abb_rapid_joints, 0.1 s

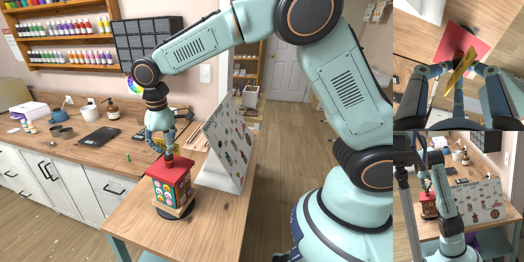R joints -8 24 85 -4 68 -72, 528 56 261, -1 -5 -100, 16 99 -5, 22, tips 0 -20 146, 15 9 145, -16 10 146. Torso joints 315. Base. Camera 243 482 603, 33 -81 -49, -93 -36 -5
MoveAbsJ [-7.6,24.0,84.8,-3.8,67.6,-71.6], vmax, fine, tool0;
g_MoveTo 21.9;
Set_thumb [0.0,-20.4,145.9];
Set_index [14.8,9.0,145.2];
Set_middle [-16.3,10.0,145.7];
Set_torso [315.0];
Set_base [0.0,0.0,0.0];

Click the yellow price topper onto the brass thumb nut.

g_MoveTo 26.3;
Set_thumb [0.0,-20.7,146.9];
Set_index [18.8,11.0,147.2];
Set_middle [-18.0,10.7,146.2];
Set_base [0.0,-0.3,0.0];
